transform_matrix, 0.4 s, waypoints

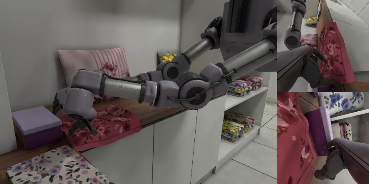R 796 -128 46, 51 -40 -76, 71 69 12, 36, tips 15 11 125, 24 81 126, 5 43 74, -11 40 66, -27 38 59. L 690 42 50, 52 -40 -76, 49 86 -11, 35, tips 15 -12 124, 24 -81 126, 5 -44 74, -11 -40 66, -27 -38 59. Base. Camera 548 729 376, -11 -96 -27, -99 11 1
right matrix: -0.476 0.714 0.514 0.796 0.600 0.690 -0.403 -0.128 -0.643 0.117 -0.757 0.046; gripper: 0.036; thumb: 0.015 0.011 0.125; index: 0.024 0.081 0.126; middle: 0.005 0.043 0.074; ring: -0.011 0.040 0.066; little: -0.027 0.038 0.059
left matrix: -0.697 0.492 0.521 0.690 0.313 0.863 -0.395 0.042 -0.645 -0.113 -0.756 0.050; gripper: 0.035; thumb: 0.015 -0.012 0.124; index: 0.024 -0.081 0.126; middle: 0.005 -0.044 0.074; ring: -0.011 -0.040 0.066; little: -0.027 -0.038 0.059
base: 0.000 0.000 0.000

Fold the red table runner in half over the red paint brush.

right matrix: -0.477 0.714 0.512 0.796 0.600 0.691 -0.403 -0.128 -0.642 0.115 -0.758 0.045; middle: 0.005 0.043 0.075; little: -0.027 0.038 0.058
left matrix: -0.700 0.499 0.511 0.690 0.317 0.858 -0.404 0.042 -0.640 -0.121 -0.759 0.048
base: 0.000 0.000 -0.001
